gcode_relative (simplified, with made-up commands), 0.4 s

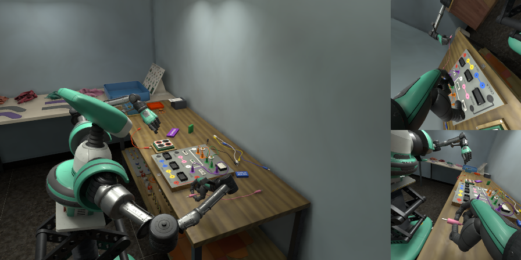R 451 -207 890, -43 25 -87, 10 97 23, 1, tips 18 35 106, 20 56 108, 7 45 62, -10 42 56, -22 42 51. L 433 292 1001, 41 4 -91, -10 100 0, 25, tips 16 -19 106, 17 -75 108, 6 -44 75, -10 -40 66, -21 -39 60. Base. Camera 38 -1128 1667, 38 83 -41, 91 -42 0

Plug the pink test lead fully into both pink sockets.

T1 G91 G1 X31.3 Y6.7 Z54.7 A14.5 B-1.8 C-7.2 S0.0
T1 M100 (thumb) -0.2 -1.2 0.6
T1 M100 (ring) -0.1 1.0 0.0
T2 G91 G1 X0.0 Y0.0 Z0.0 A0.0 B0.0 C0.0 S24.8
